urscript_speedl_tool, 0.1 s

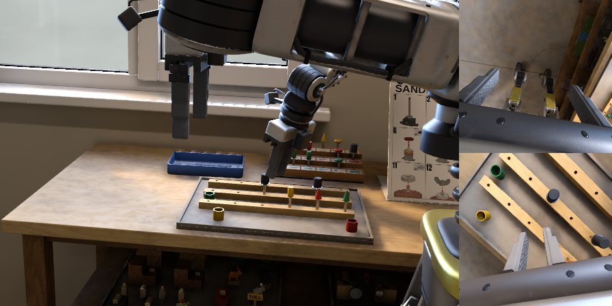R 116 395 1227, -22 95 20, 66 0 75, 24. L -46 188 799, 0 100 0, 16 0 99, 110. Base. Camera 502, 1 28 96, 100 -4 0

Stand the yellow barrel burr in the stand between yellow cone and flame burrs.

speedl(in_tool([0.000, 0.000, 0.000, 0.00, 0.00, 0.00]), a=5) # right
rq_move(198) # right
speedl(in_tool([0.000, 0.000, 0.000, 0.00, 0.00, 0.00]), a=5) # left
rq_move(0) # left
set_base([-0.127, 0.000, 0.00])
